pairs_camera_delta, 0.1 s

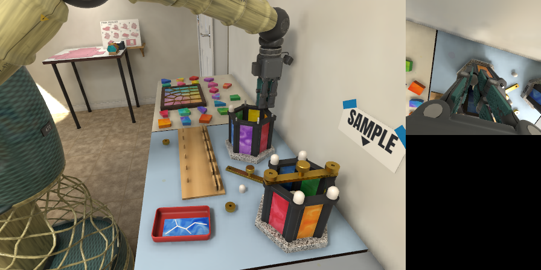R 207 -111 753, 5 85 53, 12 52 -85, 13. Camera 480, -5 -84 -53

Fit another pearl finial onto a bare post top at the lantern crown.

position x=+1 y=+12 z=+8 grip=-6
